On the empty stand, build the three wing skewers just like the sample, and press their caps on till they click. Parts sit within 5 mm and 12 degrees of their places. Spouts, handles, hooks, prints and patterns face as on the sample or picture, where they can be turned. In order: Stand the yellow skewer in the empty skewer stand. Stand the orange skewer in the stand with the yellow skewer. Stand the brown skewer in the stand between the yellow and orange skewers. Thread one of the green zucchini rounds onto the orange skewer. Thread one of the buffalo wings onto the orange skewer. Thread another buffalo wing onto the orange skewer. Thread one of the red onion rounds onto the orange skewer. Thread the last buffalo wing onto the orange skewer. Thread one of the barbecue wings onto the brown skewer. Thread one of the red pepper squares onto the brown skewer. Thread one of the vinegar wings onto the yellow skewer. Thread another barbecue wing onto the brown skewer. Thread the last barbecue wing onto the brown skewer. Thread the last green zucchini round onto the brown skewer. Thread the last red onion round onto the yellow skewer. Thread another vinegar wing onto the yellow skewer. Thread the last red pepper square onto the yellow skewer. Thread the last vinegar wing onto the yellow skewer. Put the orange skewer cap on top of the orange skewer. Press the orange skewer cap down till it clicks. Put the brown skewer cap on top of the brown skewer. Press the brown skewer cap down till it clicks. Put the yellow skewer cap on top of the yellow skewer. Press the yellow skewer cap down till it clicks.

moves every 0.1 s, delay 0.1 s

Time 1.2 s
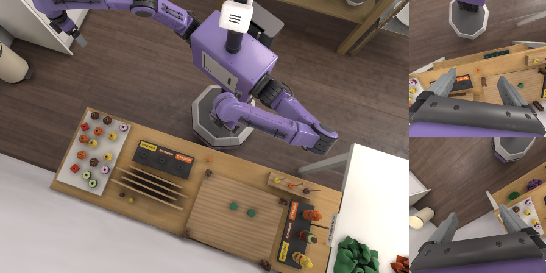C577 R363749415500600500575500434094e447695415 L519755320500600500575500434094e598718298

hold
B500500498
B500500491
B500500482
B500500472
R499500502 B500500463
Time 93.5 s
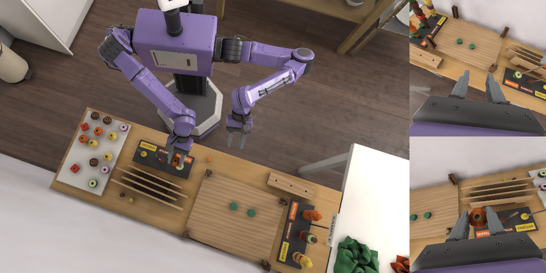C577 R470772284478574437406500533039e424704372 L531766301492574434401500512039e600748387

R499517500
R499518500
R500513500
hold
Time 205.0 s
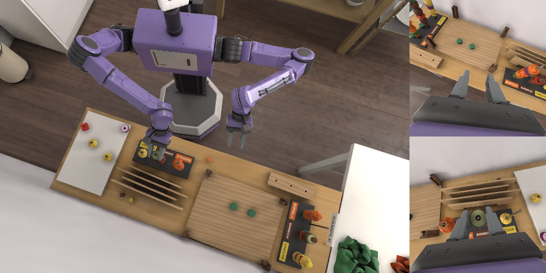C577 R448778291478574437406500533037e397704370 L531766301492574434401500512039e600748387

R500505500
R500509500
R500513500e500506494
R499515499
R499515499
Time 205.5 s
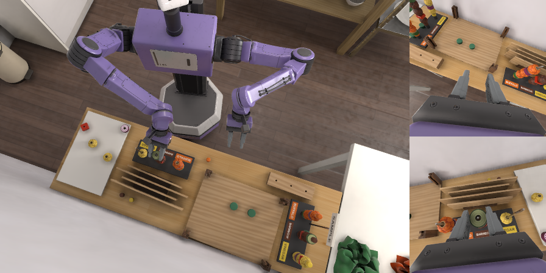C577 R448780292478574437406500533037e397704370 L531766301492574434401500512039e600748387

R499515500
R500510500
hold
hold
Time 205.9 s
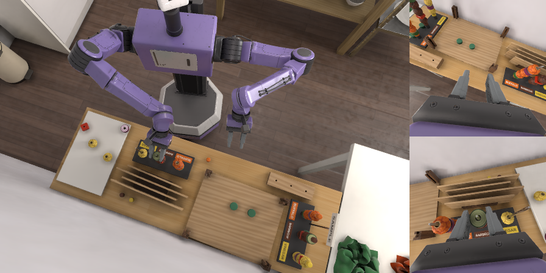C577 R448784291478574437406500533037e397706368 L531766301492574434401500512039e600748387

hold
hold
R500500500500500500500
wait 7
R500500500500500500510
hold
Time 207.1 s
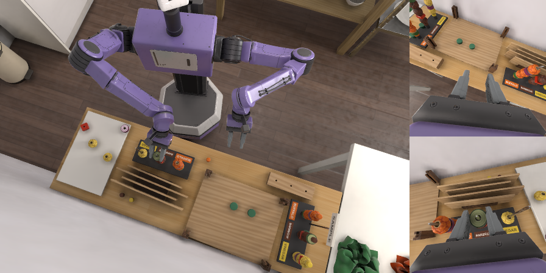C577 R448784291478574436406500533037e398706368 L531766301492574434401500512039e600748387

hold
hold
R500497501
R501488504
R501475508
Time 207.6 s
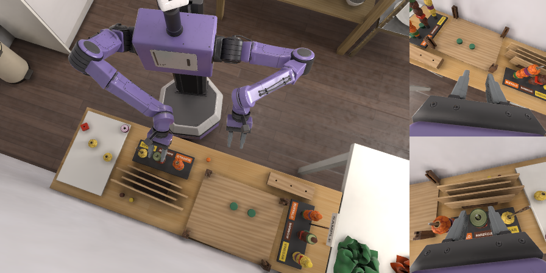C577 R448784291478574436406500533047e398706368 L531766301492574434401500512039e600748387

R500459515
R496452521501501500500e486482525
R489462524501505500500
R480481526501510500500
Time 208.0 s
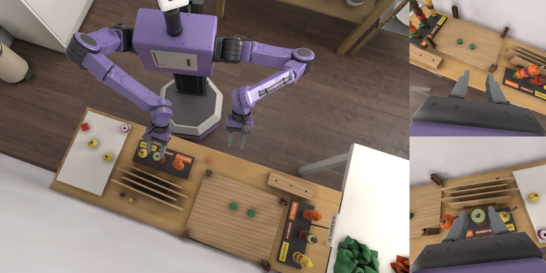C577 R448774295478574436406500533047e395702373 L531766301492574434401500512039e600748387

R470504526500516500500
R463520528500520500500
R456532530500523500500e502492511
R452539533500524500500e502494508
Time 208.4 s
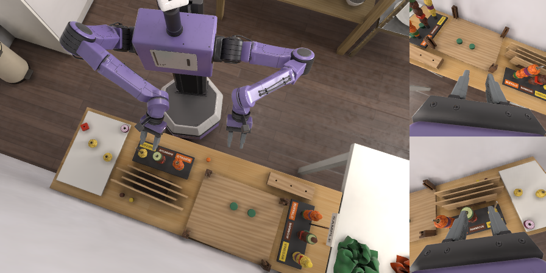C577 R440771303470574440411500545047e393697380 L531766301492574434401500512039e600748387

R450543534500524500500e502496505
R449544535500524500500e504497503
R449544535501524500500e505499501
R450544536501524501500e505501498
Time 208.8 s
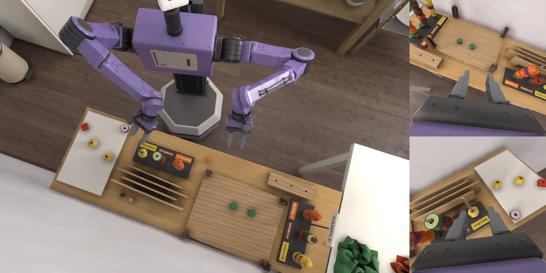C577 R425784314456574450425501567047e394695382 L531766301492574434401500512039e600748387

R450543535501524501500e505503495
R453542534501523501500e505504491
R459537530500521500500e505505490
R467532525500517500500e504506489
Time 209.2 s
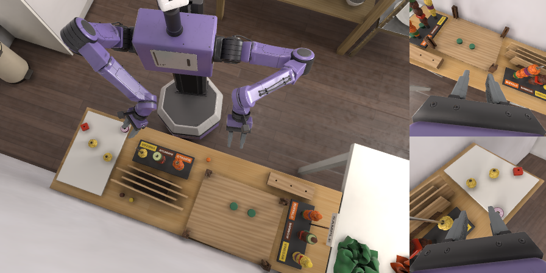C577 R409798325444574463445500584047e395696381 L531766301492574434401500512039e600748387

R474530521
R480527516
R487520511
R493511506
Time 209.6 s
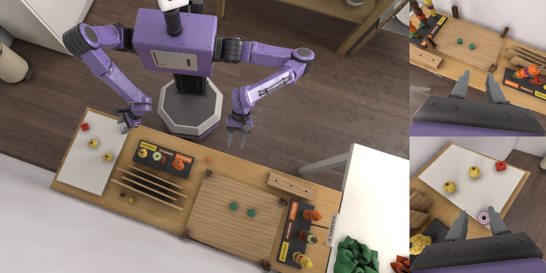C577 R399808332439574472458500591047e396698378 L531766301492574434401500512039e600748387

hold
hold
hold
R500501500
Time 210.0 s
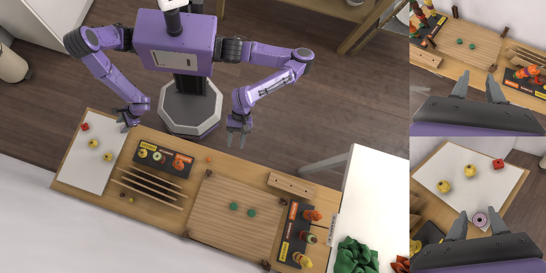C577 R397811333439574472458500591047e396699377 L531766301492574434401500512039e600748387

R500509500
R500518500
R500525500
R500525500e507515480
R500518500
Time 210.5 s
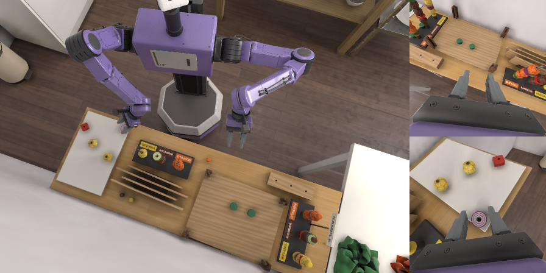C577 R397815333439574472458500591047e398701373 L531766301492574434401500512039e600748387

R500510500
hold
R500501500500500500497
hold
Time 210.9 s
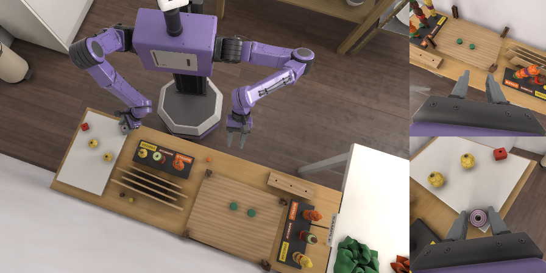C577 R397820333439574472458500591047e399704370 L531766301492574434401500512039e600748387

R500500500500500500497
hold
R500500501500500500497
hold
